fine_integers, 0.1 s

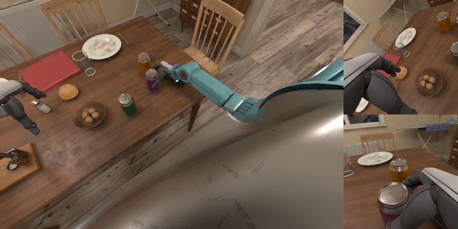R 560 -271 92, 36 61 -70, 87 -50 0, 87, tips 15 -4 125, 21 98 126, 4 98 125. L 480 140 298, 0 0 -100, -94 34 0, 96, tips 15 12 123, 21 -106 124, 4 -106 125. Camera 102 -39 647, 37 -28 -88, -60 -80 0
56036,-27064,9174,-22460,-12963,-9359,8659,1505,-388,12473,2115,9762,12563,413,9779,12526,48002,13988,29812,18033,-25701,-31,9600,1518,1195,12311,2118,-10564,12425,409,-10617,12530

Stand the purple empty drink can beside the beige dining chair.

56012,-27057,9148,-22473,-12954,-9352,8443,1515,-188,12475,2112,9509,12565,413,9469,12526,48002,13988,29797,18032,-25698,-32,9600,1518,1195,12311,2121,-10562,12425,409,-10616,12531
